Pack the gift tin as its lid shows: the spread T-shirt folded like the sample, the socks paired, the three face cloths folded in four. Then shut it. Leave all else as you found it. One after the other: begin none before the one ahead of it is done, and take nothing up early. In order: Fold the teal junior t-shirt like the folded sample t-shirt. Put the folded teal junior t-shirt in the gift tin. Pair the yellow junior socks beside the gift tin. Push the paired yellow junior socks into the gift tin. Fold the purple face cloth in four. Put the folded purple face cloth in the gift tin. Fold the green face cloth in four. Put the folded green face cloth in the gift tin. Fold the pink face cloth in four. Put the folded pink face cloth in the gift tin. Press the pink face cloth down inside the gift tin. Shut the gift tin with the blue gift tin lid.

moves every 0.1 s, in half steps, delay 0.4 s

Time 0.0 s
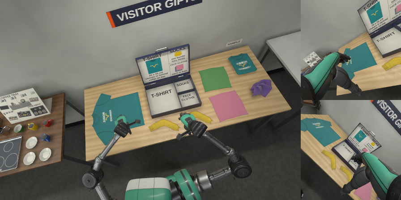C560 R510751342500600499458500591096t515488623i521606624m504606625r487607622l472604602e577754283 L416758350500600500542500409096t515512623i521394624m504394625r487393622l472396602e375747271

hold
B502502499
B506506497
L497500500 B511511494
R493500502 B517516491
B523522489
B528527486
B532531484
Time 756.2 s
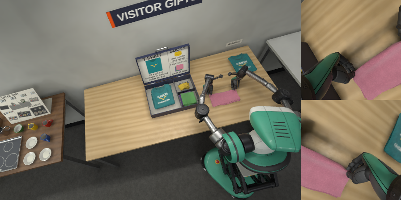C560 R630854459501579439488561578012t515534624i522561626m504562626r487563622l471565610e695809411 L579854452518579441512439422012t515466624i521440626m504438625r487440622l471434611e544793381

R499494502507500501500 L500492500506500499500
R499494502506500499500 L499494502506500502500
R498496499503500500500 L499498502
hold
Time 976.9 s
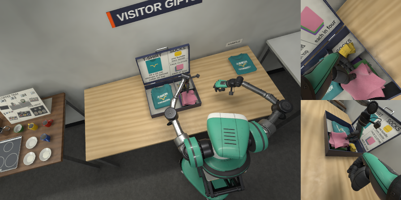C560 R585825441492600504410491542000t521544580i517548624m506543574r490540566l478539560e679795382 L525837453508587451514450414008t516468626i521445626m504444625r487451622l472450609e491791379

hold
hold
L500502500
L500506500
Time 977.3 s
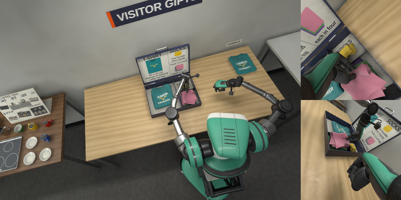C560 R585825441492600504410491542000t521544580i517548624m506543574r490540566l478539560e679795382 L525837454508587451514451414008t516468626i521445626m504444625r487451622l472450609e491791379

L501508498
L501506498
hold
L500500500
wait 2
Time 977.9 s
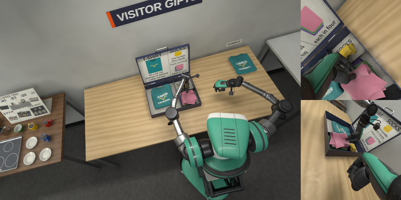C560 R585825441492600504410491542000t521544580i517548624m506543574r490540566l478539560e679795382 L525838454508587451514451414008t516468626i521445626m504444625r487451622l472450609e491792379

Lt499497499i500501500m499500500r500499500l500498500
Lt499502499i500494500m499494500r500492501l499490501
Lt499508499i500487500m500488500r500480502l499482501
Lt499510499i500486500m500486500r500484500l500482500
Li500490500r501491499l501491499
Lt500504500m500495500r501494499l501493499
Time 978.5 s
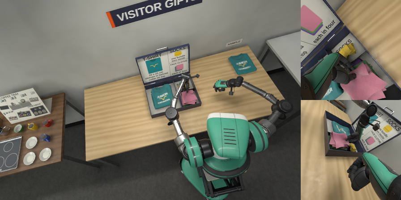C560 R585825441492600504410491542000t521544580i517548624m506543574r490540566l478539560e679795382 L525839454508587451514451414010t516468625i521443626m504443625r487448622l472446610e491792379

hold
hold
hold
hold
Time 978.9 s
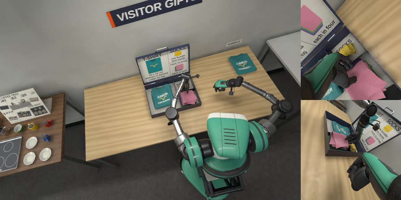C560 R585825441492600504410491542000t521544580i517548624m506543574r490540566l478539560e679795382 L525839454508587451514451414033t515478624i521429626m504429625r488432622l472430610e491792379

hold
L501498498
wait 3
L500498497
L500498497497500500500
hold
L500498500500500500500
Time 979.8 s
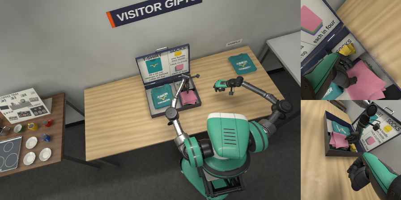C560 R585825441492600504410491542000t521544580i517548624m506543574r490540566l478539560e679795382 L525838454508587451514451414034t515478625i521429626m504429625r488429622l472426609e491792379

hold
hold
hold
L501492498
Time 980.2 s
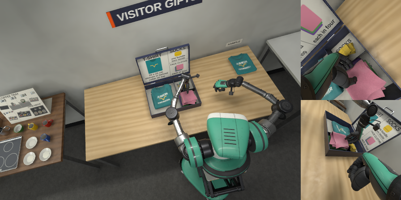C560 R585825441492600504410491542000t521544580i517548624m506543574r490540566l478539560e679795382 L525838454508586450514450415034t515478625i521429626m504429625r488429622l472426609e492792379

L500482497504500501500e490486497
L501472496507500501500
L499468494507500501500
L501468493510502501500
L501470490512506502500
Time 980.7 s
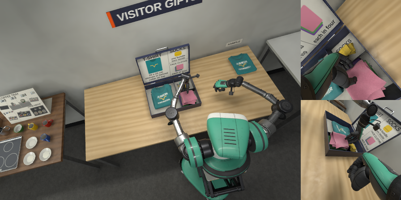C560 R585825441492600504410491542000t521544580i517548624m506543574r490540566l478539560e679795382 L525837454508587451514450414034t515478625i521429626m504429625r488429622l472426609e491791378

L500472484512508502500
L499472479513510500500
L499474476513510500500
L496478476513510500500
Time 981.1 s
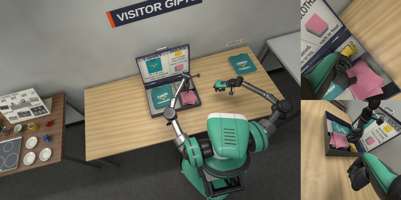C560 R585825441492600504410491542000t521544580i517548624m506543574r490540566l478539560e679795382 L525831453507590457514457411034t515478625i521429626m504429625r488429622l472426609e486788376

L496482476512510502500
L496486476512510502500
L498490477510510501500
L497496479508510499500
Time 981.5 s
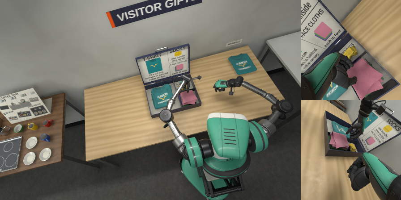C560 R585825441492600504410491542000t521544580i517548624m506543574r490540566l478539560e679795382 L525826449503594466508465406034t515478625i521429626m504429625r488429622l472426609e478787372

L494498479508512499500e473500480
L494500479507514498500e472500477
L493498481507516498500
L493498481506516499500
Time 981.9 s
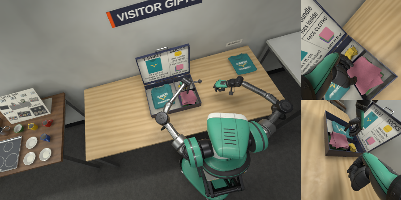C560 R585825441492600504410491542000t521544580i517548624m506543574r490540566l478539560e679795382 L524823444500596473501473404034t515478625i521429626m504429625r488429622l472426609e472788368

L493500481506514499500
L491500482504514498500
L488500483504514498500
L490500481507514498500
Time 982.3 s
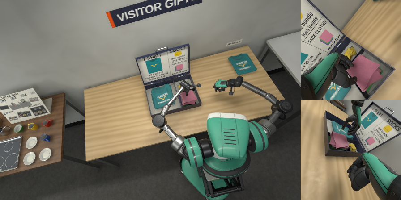C560 R585825441492600504410491542000t521544580i517548624m506543574r490540566l478539560e679795382 L522823441498598479490479403034t515478625i521429626m504429625r488429622l472426609e466788363

L488498480507514498500
L487498481506514499500
L486500483506514499500
L486500483506514499500
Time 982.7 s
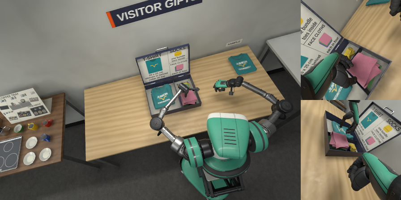C560 R585825441492600504410491542000t521544580i517548624m506543574r490540566l478539560e679795382 L520823437497599483480483403034t515478625i521429626m504429625r488429622l472426609e462790359

L487498484504514498500
L489498485504512498500
L493500489504508498500
L495500493503504500500
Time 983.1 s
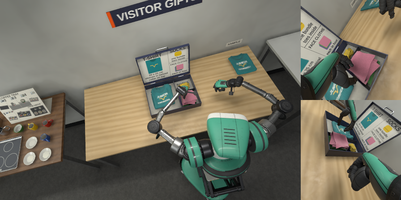C560 R585825441492600504410491542000t521544580i517548624m506543574r490540566l478539560e679795382 L518823433496599488470488405034t515478625i521429626m504429625r488429622l472426609e457792353

L497500497500502500500
hold
hold
hold
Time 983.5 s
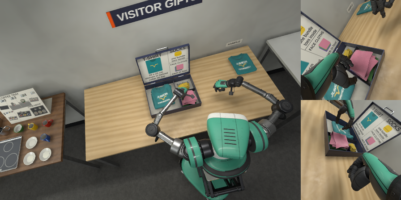C560 R585825441492600504410491542000t521544580i517548624m506543574r490540566l478539560e679795382 L516823431497600492463491408034t515478625i521429626m504429625r488429622l472426609e455793350

Rt502502501i499506502m500500501
Rt514514507i498532504m500499515r500499507l500500501
Rt526528508i501563496m498529545r498508533l500499513
Rt530539502i506579477m498581544r495550553l492521539
Rt523542490i510560472m499601513r492593531l482564537
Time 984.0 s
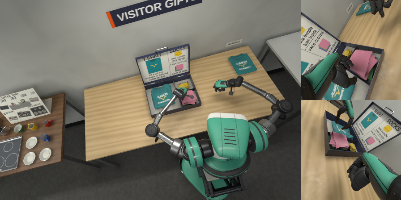C560 R585825441492600504410491542000t521544580i517548624m506543574r490540566l478539560e679795382 L515823431497600492462491408034t515478625i521429626m504429625r488429622l472426609e455793350

Rt510533482i509531478m501575485r492594495l482582508
Rt498521485r498556476l489560486
Rt495509493i502501499m500507495l498523486
Rt498497504i502493507m500475515r502494504l500503497
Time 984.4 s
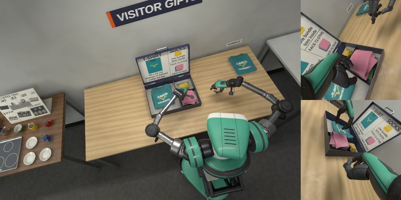C560 R585825441492600504410491542017t552577590i519622615m503596627r486567616l475547590e679795382 L515823431497600492462491408034t515478625i521429626m504429625r488429622l472426609e455793350

Rt495487514i502483514m500420512r504446523l502481513
Rt488480518i502479515m501398472r507403499l512436510
Rt480479516i501478513m501426444r507411456l518421477
Rt482487508m501473451r503451442l513444453
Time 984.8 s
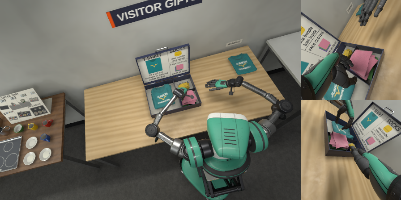C560 R585825441492600504410491542024t556604573i526640601m504647609r482644599l459620588e679795382 L515823431497600492462491408034t515478625i521429626m504429625r488429622l472426609e455793350

Rt490494502i500492504r501490464l508482461
Rt496497500m500500493l503499485
Rt500498501m500501494r500501494l501501495
Rt500498500m500501496l501501496 Lt505498500i500496500m500499500
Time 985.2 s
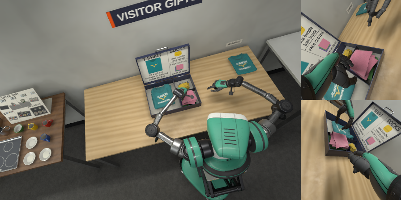C560 R585825441492600504410491542000t539583594i529615619m505540579r489539583l473542585e679795382 L515823431497600492462491408034t515478625i521429626m504429625r488429622l472426609e455793350

Rr500500498l500500498 Lt529484497i501482500m500488502r499494501l500499500
Rr500500499l500500499 Lt548464485i503455491m500465503r498481502l497491499
Lt546446468i504440478m500436489r497453494l494479496
Lt519439457i504453476m501436476r496441480l490464487
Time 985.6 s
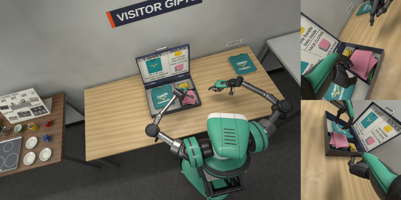C560 R585825441492600504410491542000t533578595i529610621m506540565r490537561l478537556e679795382 L515823431497600492462491408034t515478625i521429626m504428625r488429622l472426609e455793350

Lt492450462i502477484m501459476r497452476l492466482
Lt489474480i501492492r498475482l495475482
Lt493493496i501499499m500497498
Lt501506508i501507506m500519513r500507506l499497497
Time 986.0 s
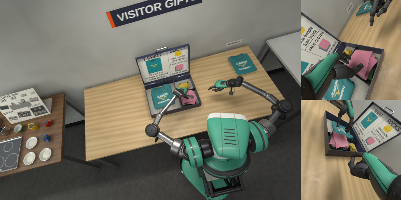C560 R585825441492600504410491542000t533578594i529610622m506540564r490537559l478537555e679795382 L515823431497600492462491408045t570435603i525374613m504376624r485393622l468411607e455793350

Lt492512515i502518515m500576519r503549522l502523514
Lt482516517i502522516m501605481r506594500l511566510
Lt474514510i502517510m501581444r507591453l516579477
Lt480511504i501511506m501533444r505552442l512554453
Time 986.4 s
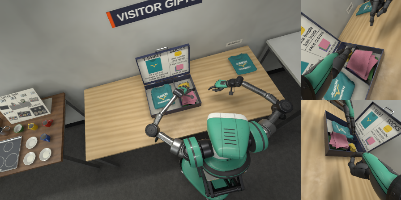C560 R585825441492600504410491542000t533578594i529610622m506540564r490537559l478537555e679795382 L515823431497600492462491408029t561399575i527361602m504350606r483358600l461379588e455793350

Lt491505501i500508503l507517461
Lt498504501m500499493r500500490l503500483
Lt500503501m500500497r500499494l501499495
R497500497498500499500 L495498496500502500500t500503502r500498495l501500497
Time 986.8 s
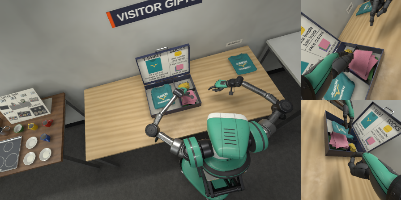C560 R585825441492600504410491542000t533578594i529610622m506540564r490537559l478537555e679795382 L515823431497600492462491408000t538416594i529384619m505460579r490462583l473458584e455793350

R490500494 L488500490500504500500t500502500r500499497l500500498
R479502488498498496500 L481500482501508498500
R471502481499496494500 L474500475501510498500t499500499
R464504478498494493500 L468500473501512498500
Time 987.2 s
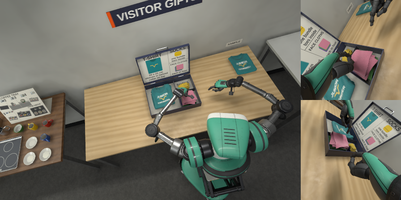C560 R585825441492600504410491542000t533578594i529610622m506540564r490537559l478537555e679795382 L515823431496600492462491408000t534421594i529391621m505459564r490463560l478462556e454793349

R458506478497494495500 L467504470500516500500
R455508478497494495500 L474504475500516500500
R456508481498494493500 L483504483501514498500
R456508481498494493500e466494529 L491504489501514498500
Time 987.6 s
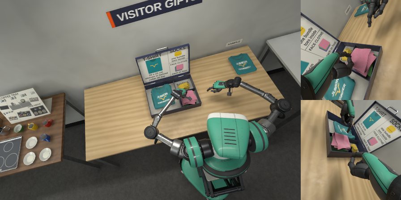C560 R580826438495600503409494541000t533578594i529610622m506540564r490537559l478537555e676795385 L511823427497600493457492410000t533422594i529391621m505460563r490463559l478463554e451794343

R454510483498496496500e468494526 L497506495500514500500e496498492
R455512486497496497500 L497510497500512500500
R456514484500496497500 L500512497501510498500
R456518484500496497500 L500518497501510498500
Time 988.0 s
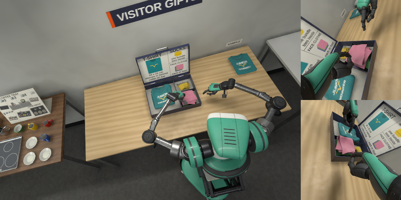C560 R571828433500600500407500536000t533578594i529610622m506540564r490537559l478537555e669795391 L506824422497600494447493416000t533422594i529391621m505460563r490463559l478463554e448795338

R455518486500494497500 L500518497501510498500
R458518488 L500518497500510500500
R464516491498496499500 L500518500500510500500
R472514493 L502514501500508500500
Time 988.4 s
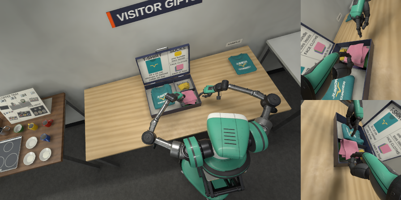C560 R562831430503600500406503534000t533578594i529610622m506540564r490537559l478537555e662796396 L506827422497600495440494420000t533422594i529391621m505460563r490463559l478463554e448795337

R481510495498498499500 L501510498
R488506495 L501506498500502500500
R494500498
hold
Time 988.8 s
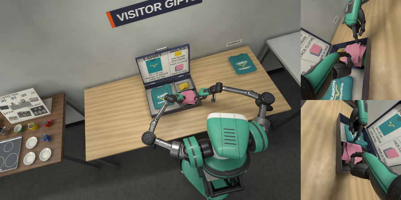C560 R553834427505600498405505530000t533578594i529610622m506540564r490537559l478537555e655797400 L506831421497600495434494425000t533422594i529391621m505460563r490463559l478463554e448797337

hold
hold
R500500500501498498500
hold
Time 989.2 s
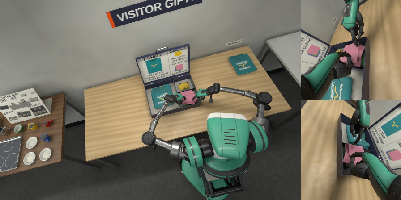C560 R551835427505600498405505530000t533578594i529610622m506540564r490537559l478537555e654797400 L506832421496600496433494426000t533422594i529391621m505460563r490463559l478463554e448797336

R500500503500498497500
R499500504500498497500
R497500503498496496500
R497500503498494496500
R499502504498494496500
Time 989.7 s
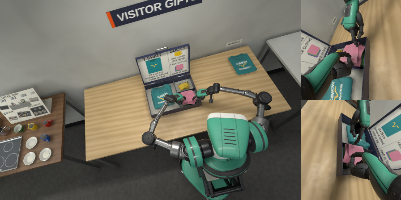C560 R551836427506600499404506529000t533578594i529610622m506540564r490537559l478537555e653797401 L506832421496600496433494426000t533422594i529391621m505460563r490463559l478463554e448797336

R499502504499496494500
R499502502499496494500
R499502502498496496500
R500504503498496496500
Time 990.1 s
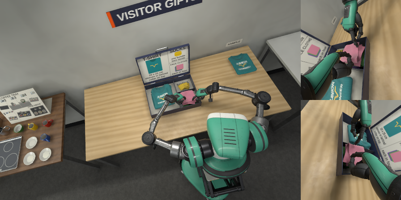C560 R551836428509600498404509526000t533578594i529610622m506540564r490537559l478537555e651797402 L506832421496600496433494426000t533422594i529391621m505460563r490463559l478463554e448797336

R500504503501496496500
R499504502501494496500
R499504502498494496500
R499506502498496496500
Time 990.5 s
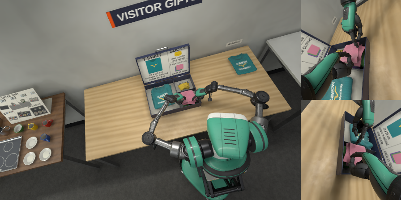C560 R551836429512599497403513523000t533578594i529610622m506540564r490537559l478537555e649797402 L506832421496600496433494426000t533422594i529391621m505460563r490463559l478463554e448797336

R499506502498496496500
R500506500498496496500
R498506499498496496500
R498508499e496494502
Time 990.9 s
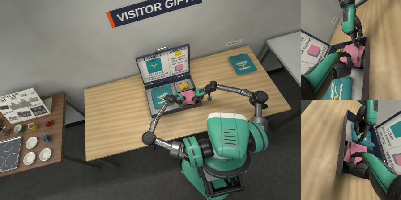C560 R551838429516599497403516519000t533578594i529610622m506540564r490537559l478537555e647797403 L506832421496600496433494426000t533422594i529391621m505460563r490463559l478463554e448797336

R500512500
R502514501
R501516498
R500516500
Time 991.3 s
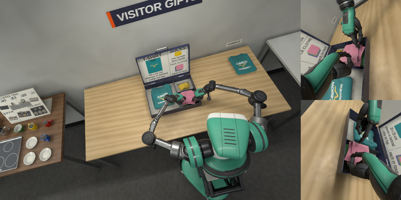C560 R551839429519598496403519516000t533578594i529610622m506540564r490537559l478537555e645797404 L506832421496600496433494426000t533422594i529391621m505460563r490463559l478463554e448797336

R500514500
R500512500
R501508498
hold
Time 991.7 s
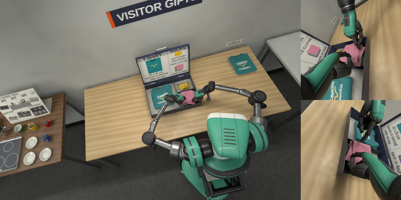C560 R551842429519598496403519516000t533578594i529610622m506540564r490537559l478537555e646798403 L506832421496600496433494426000t533422594i529391621m505460563r490463559l478463554e448797336

hold
R500500500
hold
hold
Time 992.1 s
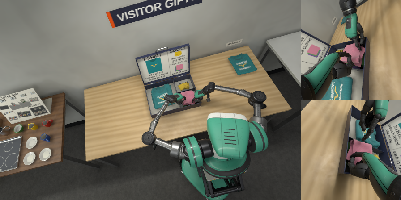C560 R551844429519598496403519516000t533578594i529610622m506540564r490537559l478537555e646799403 L506832421496600496433494426000t533422594i529391621m505460563r490463559l478463554e448797336

R500504500501500498500
R500506500
R500506500
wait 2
Ri500500499
hold
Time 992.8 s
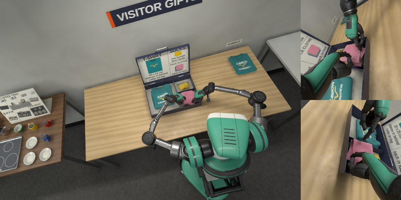C560 R551845429519598497403519516000t533578594i529610621m506540564r490537559l478537555e646799403 L506832421496600496433494426000t533422594i529391621m505460563r490463559l478463554e448797336

R500504500
R500506500
R501506498i500500501
hold
hold
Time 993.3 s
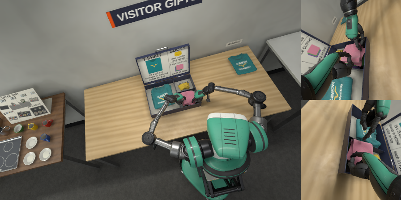C560 R551846429519598497403519516000t533578594i529610621m506540564r490537559l478537555e646799403 L506832421496600496433494426000t533422594i529391621m505460563r490463559l478463554e448797336

hold
R498504499
R500508500
hold
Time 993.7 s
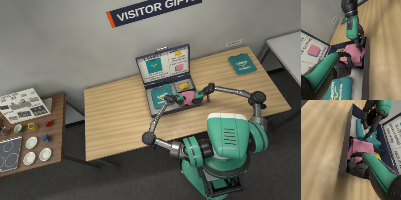C560 R551846429519598497403519516000t533578594i529610621m506540564r490537559l478537555e646799403 L506832421496600496433494426000t533422594i529391621m505460563r490463559l478463554e448797336

hold
Ri500499500
hold
hold
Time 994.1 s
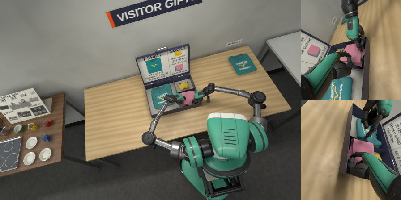C560 R551847429519598497403519516000t533578594i529610621m506540564r490537559l478537555e646800403 L506832421496600496433494426000t533422594i529391621m505460563r490463559l478463554e448797336

R500506500
R500508500
hold
R500504500
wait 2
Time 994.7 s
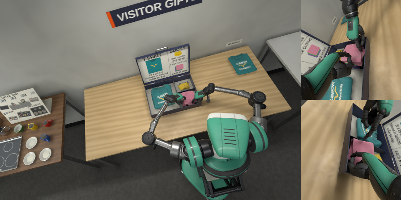C560 R551848429519598497403519516000t533578594i529610621m506540564r490537559l478537555e646800403 L506832421496600496433494426000t533422594i529391621m505460563r490463559l478463554e448797336

L504508498
Ri499499501 L508514496
L511518496
L510516498
L507510498
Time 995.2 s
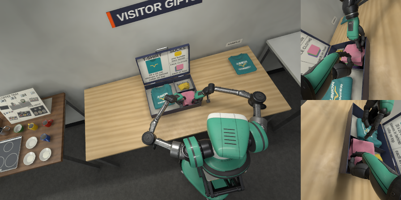C560 R551848429518598497403519516000t533578594i529610621m506540564r490537559l478537555e646800403 L506832421496600496433494426000t533422594i529391621m505460563r490463559l478463554e448797336

hold
Ri500499500
hold
hold
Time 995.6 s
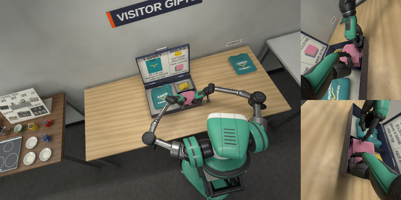C560 R551848429518598497403518516000t533578594i528610622m506540564r490537559l478537555e646800403 L508835421496600496433494426000t533422594i529391621m505460563r490463559l478463554e448798336

L500502500
L500506500
L500508500
L499510502
L499512502
L500514500
